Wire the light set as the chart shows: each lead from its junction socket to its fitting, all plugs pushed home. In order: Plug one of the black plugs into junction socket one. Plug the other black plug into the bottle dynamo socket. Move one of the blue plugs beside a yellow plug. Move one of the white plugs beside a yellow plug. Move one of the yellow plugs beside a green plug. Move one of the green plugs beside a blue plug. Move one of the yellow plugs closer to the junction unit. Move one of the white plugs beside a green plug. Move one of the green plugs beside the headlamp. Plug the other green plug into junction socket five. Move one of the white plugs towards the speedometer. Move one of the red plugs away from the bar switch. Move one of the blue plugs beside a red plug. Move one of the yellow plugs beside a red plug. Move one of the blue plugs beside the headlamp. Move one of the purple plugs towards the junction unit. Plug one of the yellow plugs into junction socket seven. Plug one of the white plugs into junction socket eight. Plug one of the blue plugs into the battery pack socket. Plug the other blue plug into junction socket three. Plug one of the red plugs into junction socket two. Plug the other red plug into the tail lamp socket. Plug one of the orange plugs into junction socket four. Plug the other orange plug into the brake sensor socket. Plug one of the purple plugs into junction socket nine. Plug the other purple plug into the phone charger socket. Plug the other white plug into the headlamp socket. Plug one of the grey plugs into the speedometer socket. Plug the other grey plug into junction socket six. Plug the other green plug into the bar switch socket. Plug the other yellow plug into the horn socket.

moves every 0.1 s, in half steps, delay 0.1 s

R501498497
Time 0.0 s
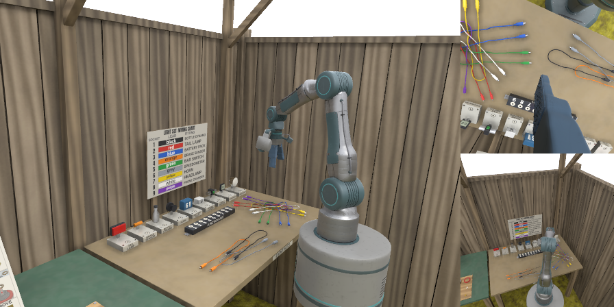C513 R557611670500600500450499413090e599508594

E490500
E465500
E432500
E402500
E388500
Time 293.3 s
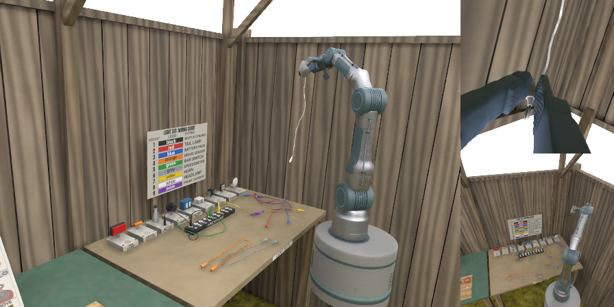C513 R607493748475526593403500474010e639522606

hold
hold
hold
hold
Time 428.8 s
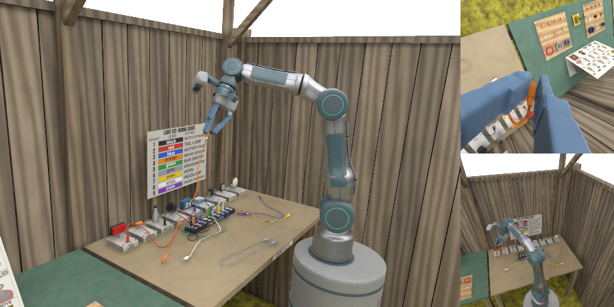C513 R482556564468586460413456476010e592523568

R507580581516490502500
R509578580516492502500
R510578581515492502500
R508578580518490502500
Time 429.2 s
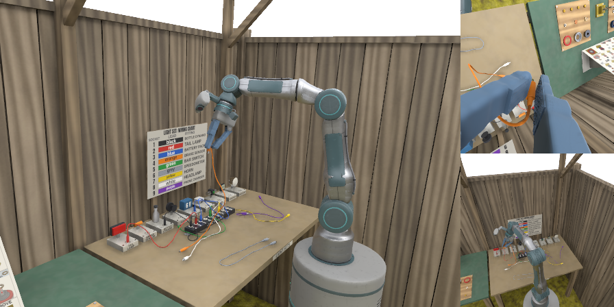C513 R483573581469589467416458466010e592523570

R507578581518490502500
R506578581517492501500
R508578580515492502500
R508578580515492502500
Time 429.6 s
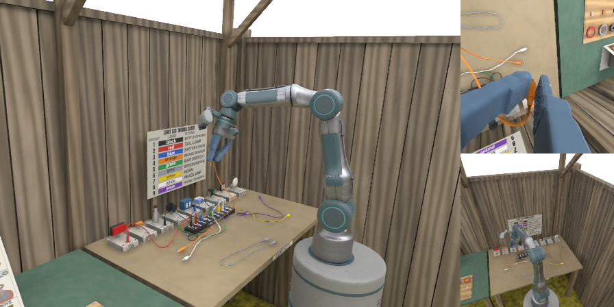C513 R484590598470592475419461455010e589523573

R507578580515490502500
R506578578517490501500
R506578580517492501500
R506576580515492503500
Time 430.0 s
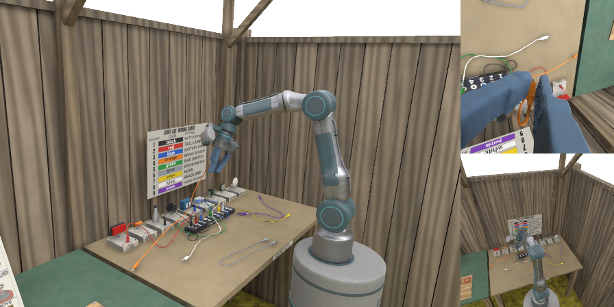C513 R484608615470594483424466445010e584525578

R507578578515492503500
R506578579517492501500
R506578579517490501500
R506578579515490503500
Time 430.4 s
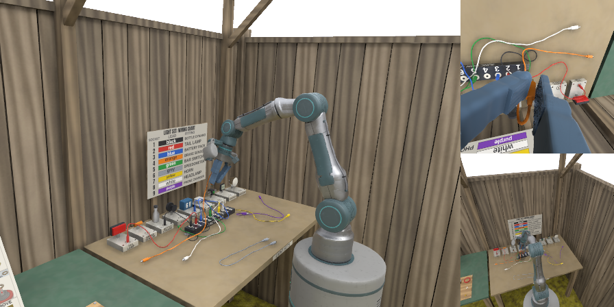C513 R485625632470595491428471437010e577528585

R505576579515492503500
R504576579517492502500
R503576579517492502500
R501576577515492503500
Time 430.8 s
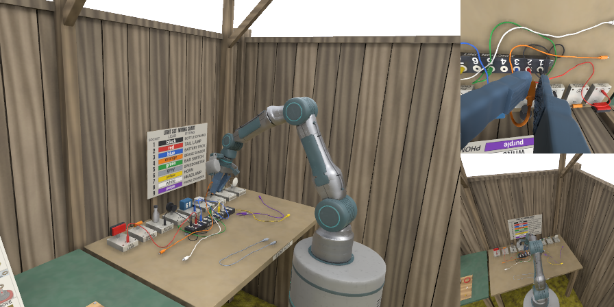C513 R486642650469595499433477429010e570533595

R496576574515490504500
R483578568517490502500
R469578557517492503500
R463572541515494504500
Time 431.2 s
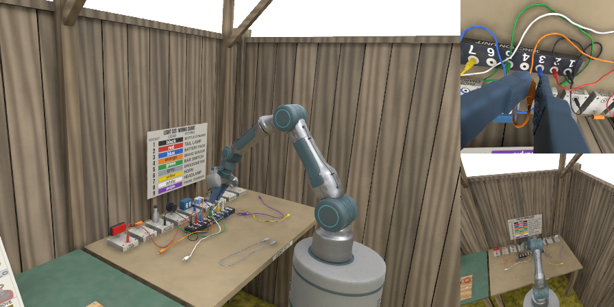C513 R484659665467594506439484423010e562542606

R467566526514494503500
R477556513511494502500
R486548505508496502500
R494532502506498501500
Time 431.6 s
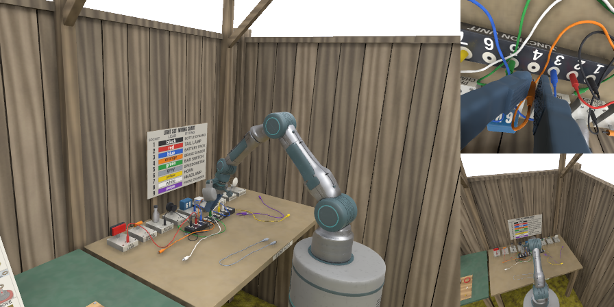C513 R478673671466593513443490419010e554551613

R497518499504498502500
R501508497
hold
hold
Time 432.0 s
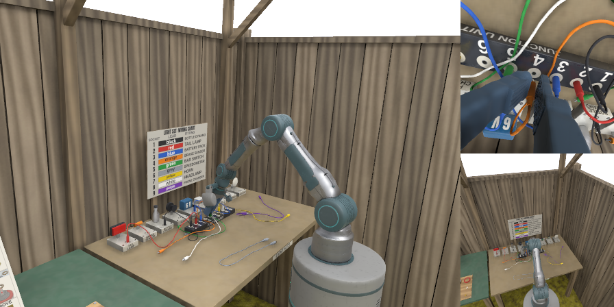C513 R478678671465592514443491418010e552553614

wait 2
R501496497
R499496496
R498496494
R499496496
hold
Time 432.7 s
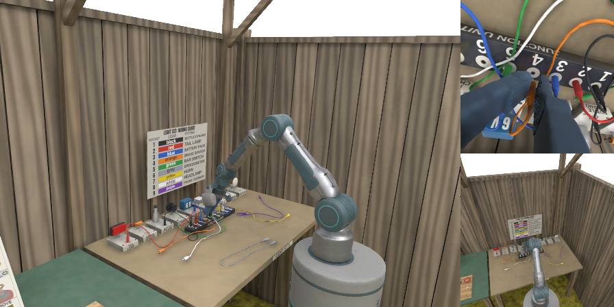C513 R477677671465593514443491418010e552553614

hold
hold
R502502499500494500500
R502506499503490501500
R503508501503488501500
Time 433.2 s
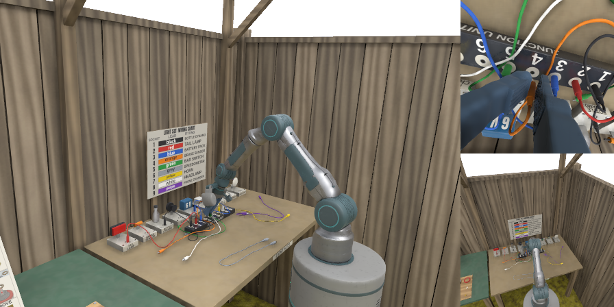C513 R477677671465593514445491417010e552553614

R502508499503488501500
R502508499501490502500
R502510499
R504510498499498498500
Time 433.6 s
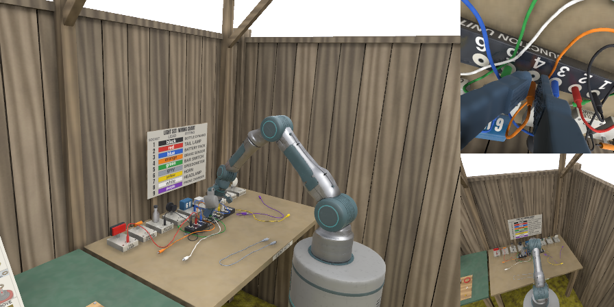C513 R477680671463592512452492413010e552555615

R503508496497500495500
R503508496495500491500
R503510496494498488500
R504512495493498486500
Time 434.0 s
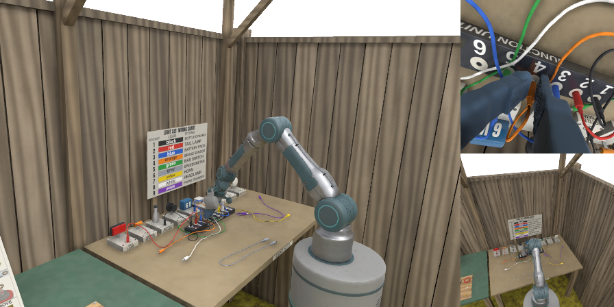C513 R477682671466593510452492412010e550556616

R506516495493500486500
R506520495495500489500
R508522494
R506526495
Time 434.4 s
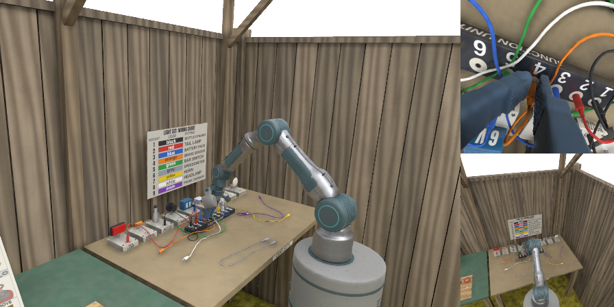C513 R477682671473596507453493412010e548559617

R506524495
R506528495
R509534496
R509538496
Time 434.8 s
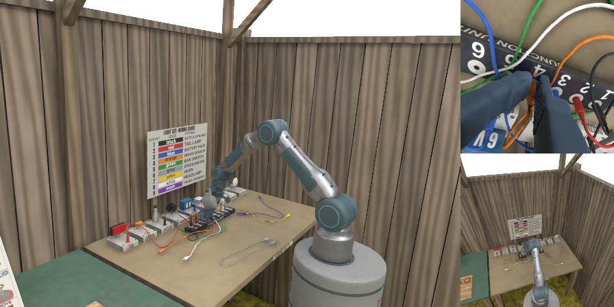C513 R478683671472596507453493412009e548559618

R500500500500500500500
hold
hold
hold
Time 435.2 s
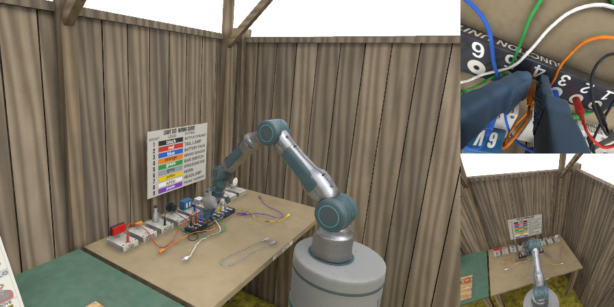C513 R478683671472596507453493412010e548559617

hold
hold
R502498499
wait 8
R502498499500500500510
hold
hold
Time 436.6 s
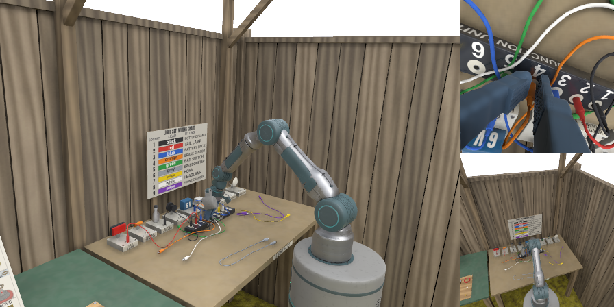C513 R478683671472596507453493412013e548559617

R502498499
hold
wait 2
R504498498
R507494496
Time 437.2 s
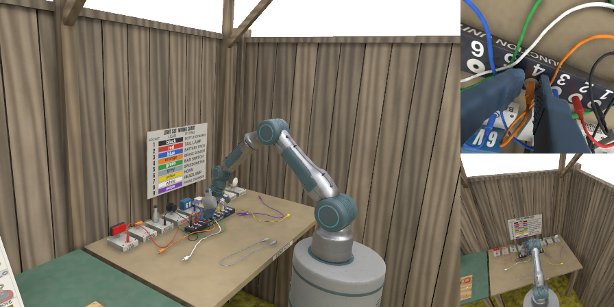C513 R477683671472596508453493412019e548559617

R512482496
R517464494501502502500
R519444488504504503500
R513432478506506504500
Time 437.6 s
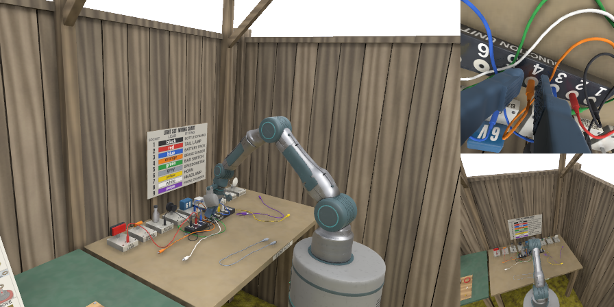C513 R480679670472596508452493412020e551556616

R497428463506506504500
R479432452507506505514
R464436442507506505500
R454440436507506505500
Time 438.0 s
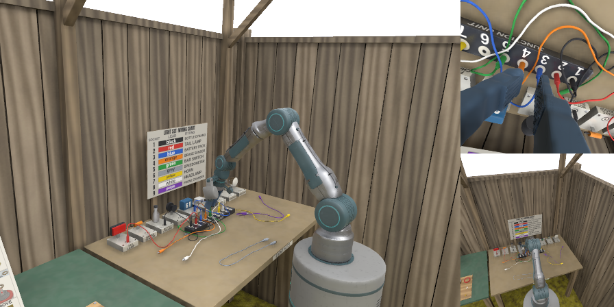C513 R478664662469594515449496414020e556546606

R453440435508506505500
R454442436508506505500
R458446441506504506500
R463454450505504504500
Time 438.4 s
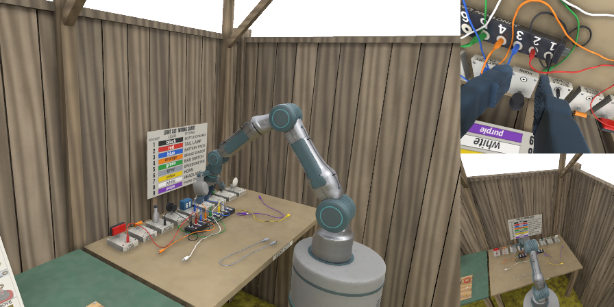C513 R468652649467592522445500417034e557540595

R474468464502504503500
R486480478502502503500
R494490492
hold
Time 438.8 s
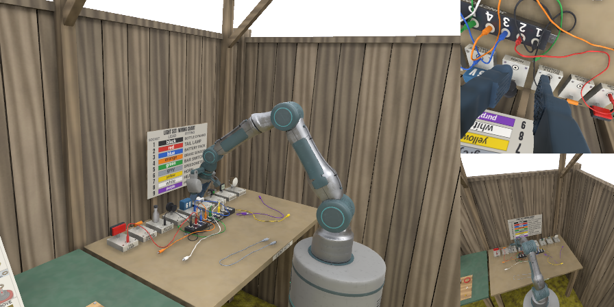C513 R463647642465590525443500418034e557538589

hold
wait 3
R504498499
hold
hold
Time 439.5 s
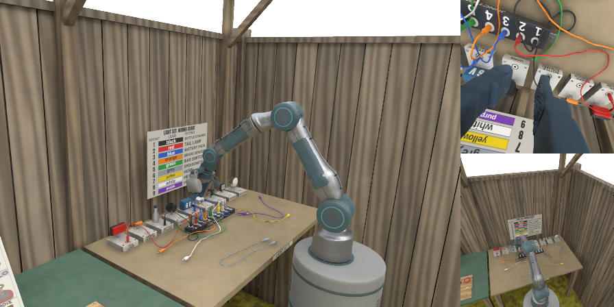C513 R463647642465590524443500418034e557538589

R496496491492506498500
R490492482484510499500
R483488473477516499500
R481488464472520498500
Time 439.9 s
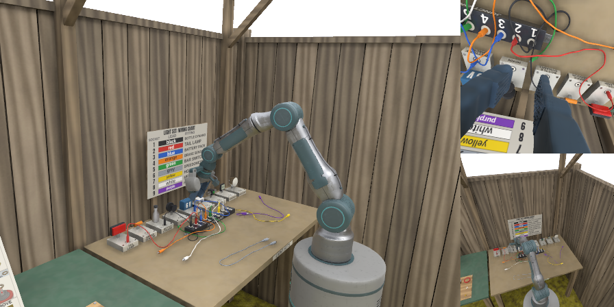C513 R462646641466592521440496420034e557538590

R477486460469520499500
R476488460466520499500
R478492461466522500500
R478498460466522498500
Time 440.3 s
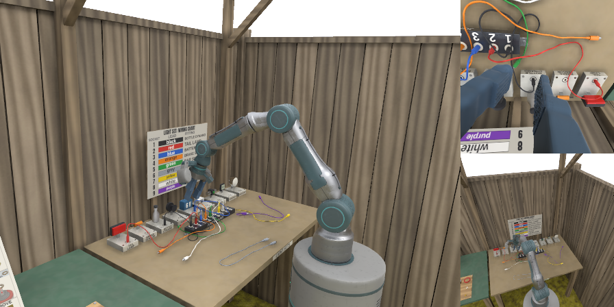C513 R457644633469595504429480432034e553541591

R479504460468520497500
R477510461467520498500
R476510462466522500500
R477512461466522501500
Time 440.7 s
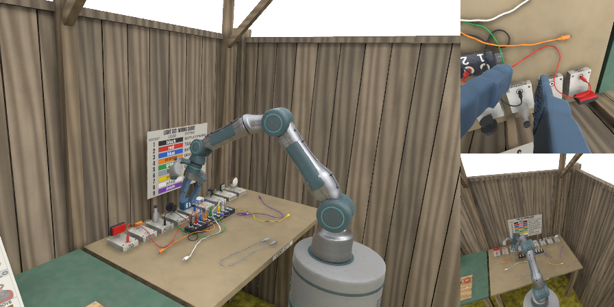C513 R452645624470595486419467451034e548545594

R478512460467522500500
R477512463467522500500
R480516466466522499500
R483524471466522499500
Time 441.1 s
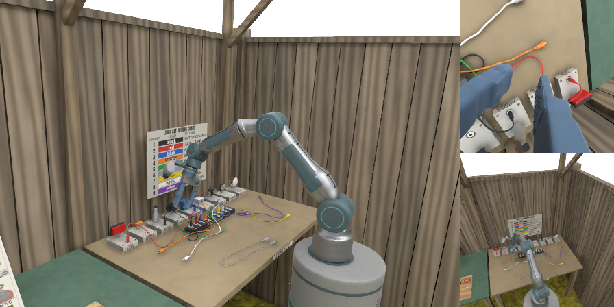C513 R446648616467589469413459474034e544550596

R487530475467522498500
R489532479469520499500
R489534479467520501500
R491536481467522500500
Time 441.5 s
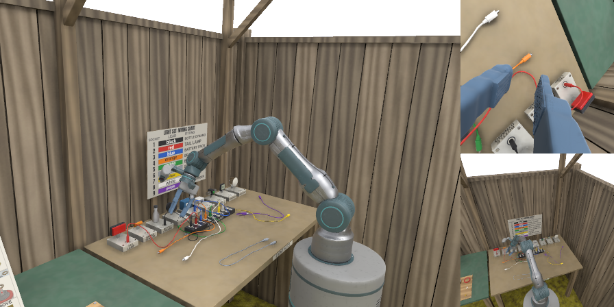C513 R442654611462580454410457498034e540556601

R491536480467522499500
R490536482467522499500
R488536481466522499500
R489534481466522498500
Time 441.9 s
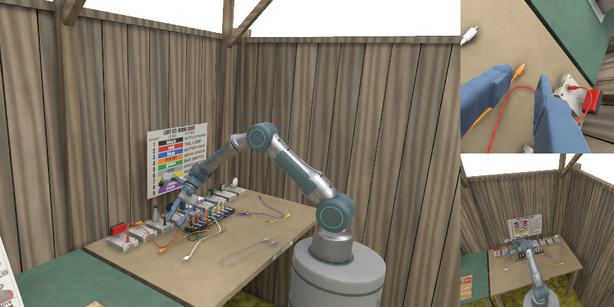C513 R440662607455568443411460523034e536562605

R490534480469522499500
R491534482468522499500
R492534484468522499500
R490536487468522500500
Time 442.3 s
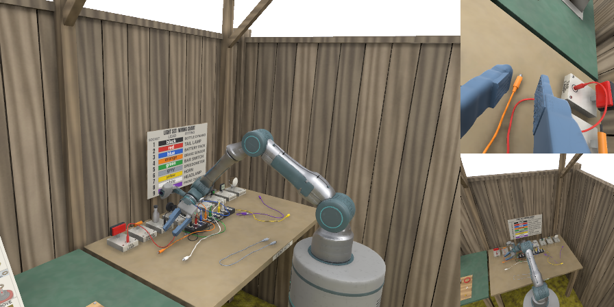C513 R437670603445554436416470546034e532570609

R493534489469520499500
R496532492472518500500
R498522498478514500500
R500514498485510500500
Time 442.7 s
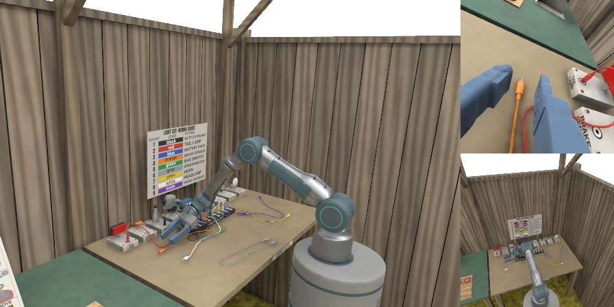C513 R435678602436540434424483563034e528579612

R503504499
hold
hold
R495506487500500500485
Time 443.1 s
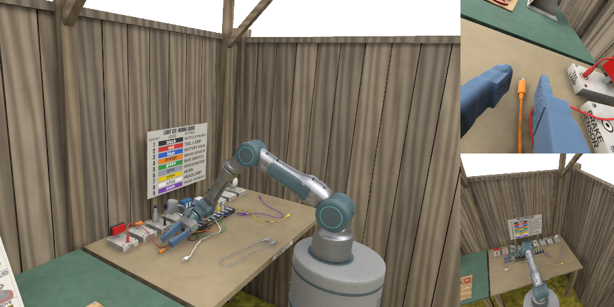C513 R435680602433535434427487567034e527582613

R490514478
R488520473501498498500
R490522478
R493522486
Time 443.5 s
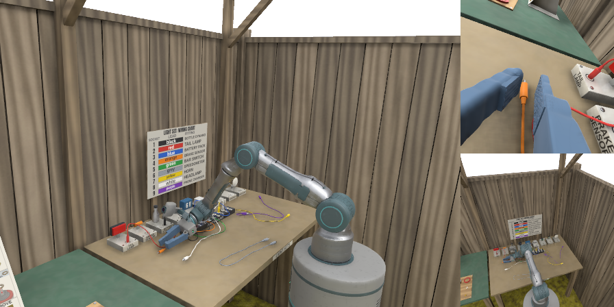C513 R433683598434536434427487567019e525584612

R496520494
R498514499
R502508501
R502506501
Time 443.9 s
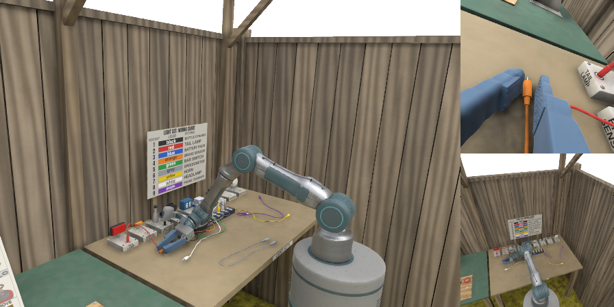C513 R431687596434536434426487566019e523588611

R502506501500500500491
hold
hold
hold
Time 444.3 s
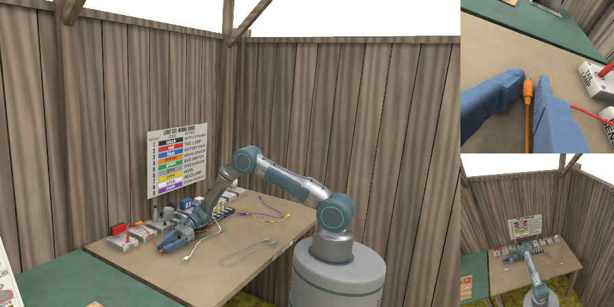C513 R432687596435535433426488566013e523588611

R499504502502502501497
hold
hold
R500496500
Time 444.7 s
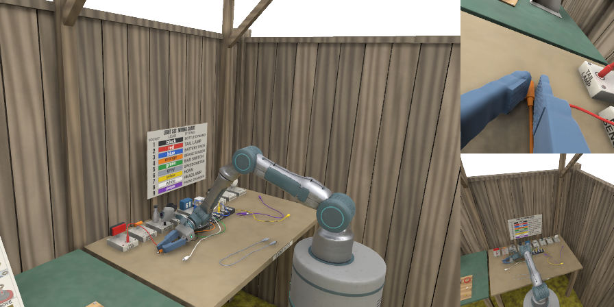C513 R432687596434535433426488567010e523588611

R502486501
R504472500503500499500
R510458498504498500500
R510440498510494502500
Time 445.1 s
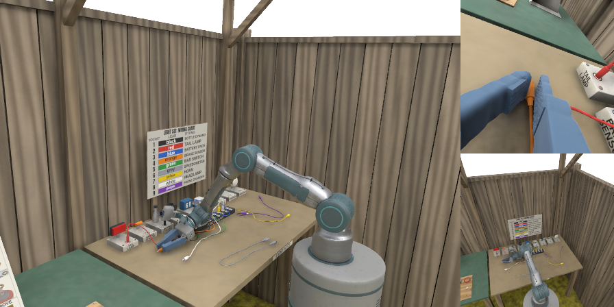C513 R431685596434536434427488567010e524586611

R507424499516488503495
R501410498524484505500
R495402497530480506500
R489398495532480504500
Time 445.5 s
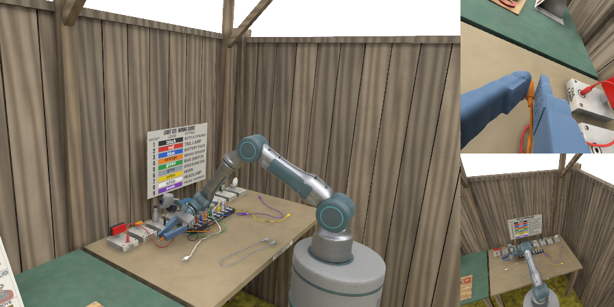C513 R432671596438542434422479559010e529573607

R486396495530480505500
R485396495532480506500
R484398497531480505500
R483396497531480506500
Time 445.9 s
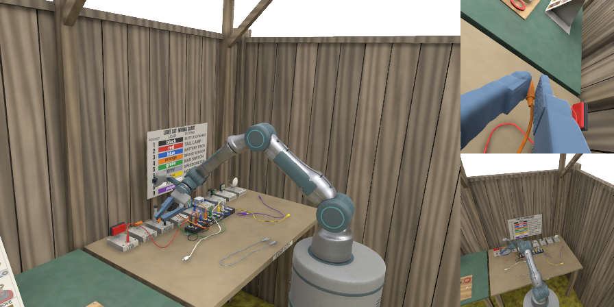C513 R430649595446555436416464541010e535560600

R484396495531478506500
R485396495532480506500
R485398496531480505500
R483402498531480507500
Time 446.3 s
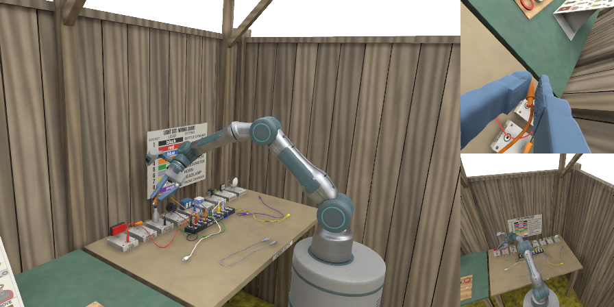C513 R426628594453568443413455518010e539553594

R484414500531480506500
R488450508531480505500
R492492521531480505500
R494542532531478504500
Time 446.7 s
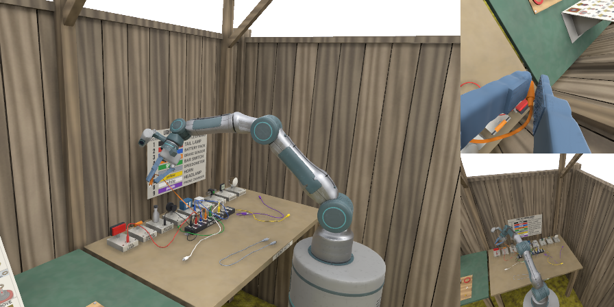C513 R423612594458578454414450494010e538552590

R497576541532478506500
R499592544532480506500
R500594545532480506500
R500594545532480506500
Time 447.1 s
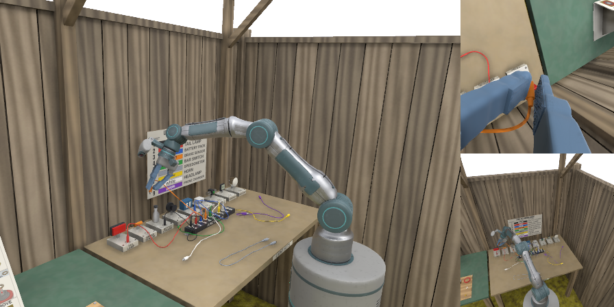C513 R421625602462586466418451469010e535556591

R499594545532480504500
R499592545532480504500
R497592547532480505500
R488590546533480507500
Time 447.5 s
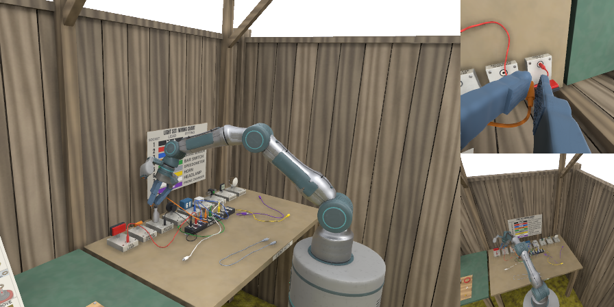C513 R420646612463591481427458446010e531562592

R479586544532482506500
R472576536529482506500
R472568530526484506500
R481558518522488504500
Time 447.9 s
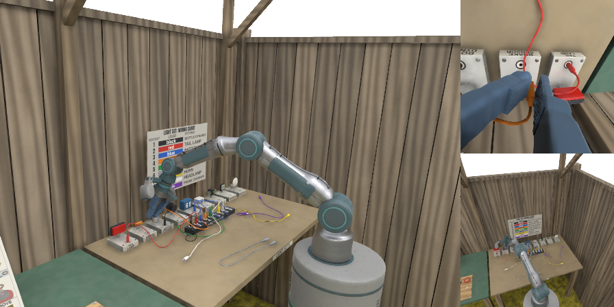C513 R416665621461592496437470428010e525570593

R489546509518490505500
R497530502512492504500
R501516502508496502500
R503506501
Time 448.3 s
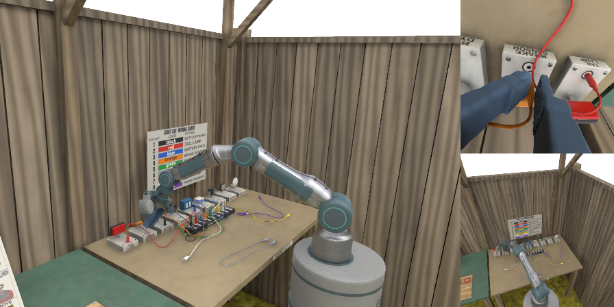C513 R412676624458591505444479420010e521576593

hold
hold
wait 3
R504496502
hold
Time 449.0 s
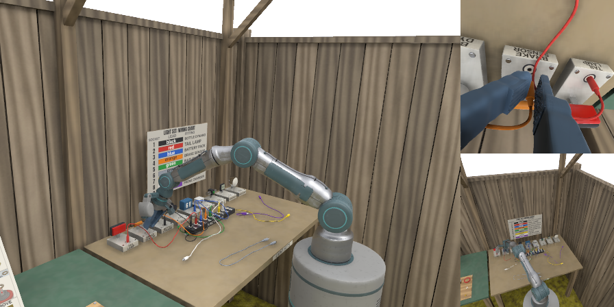C513 R412677624458591506444480420010e521576592

hold
hold
R511506498
R520514495
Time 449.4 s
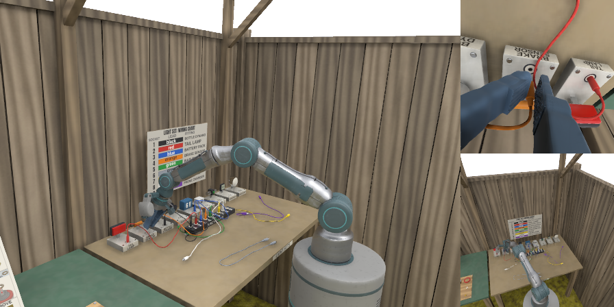C513 R412677624458591506444480420010e521576593

R519514493
R511508491
R498504482
R490500473
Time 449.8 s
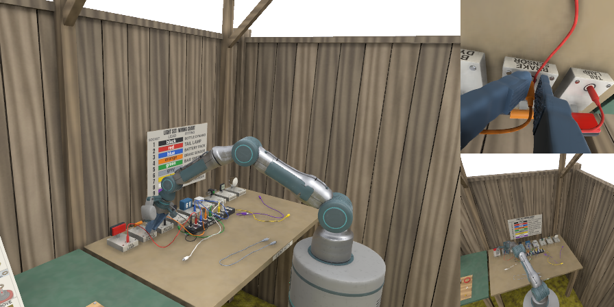C513 R415680622458591506444480420010e521575592

R486498466
R484496463
R482496464
R480494468
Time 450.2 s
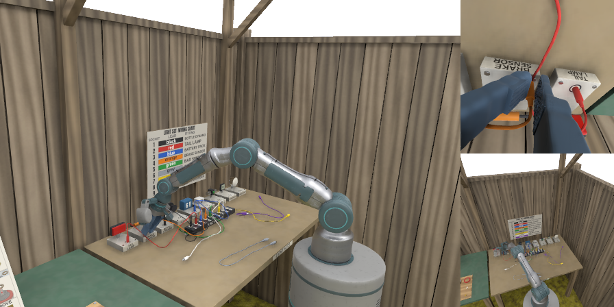C513 R411680615459591506444480420010e520576589

R487478480
R499458498
R513442525
R521446546
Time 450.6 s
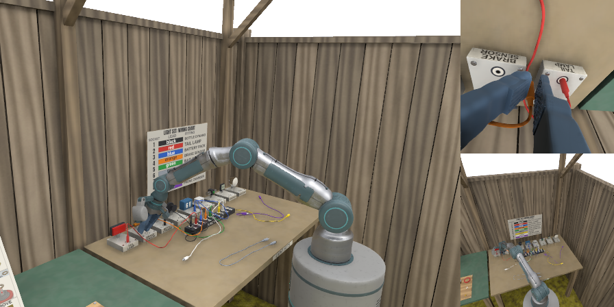C513 R409675612458591506444480419010e519576586

R522472559
R520506556
R507532535
R500538512
